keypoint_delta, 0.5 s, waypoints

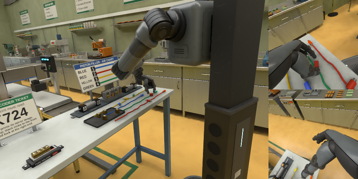R 305 98 1383, -73 68 4, 40 38 83, 96, tips 17 -13 122, 29 106 123, 6 107 125, -18 107 121. L 86 409 1227, 15 93 -33, -78 -10 -62, 19, tips 17 -22 124, 26 -70 125, 6 -44 75, -13 -40 67. Base. Camera 445, -2 30 95, 100 8 0

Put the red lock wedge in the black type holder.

R500500500 L502513500507502506492500494t500493500i500508500m500500500r500500500 B500500500
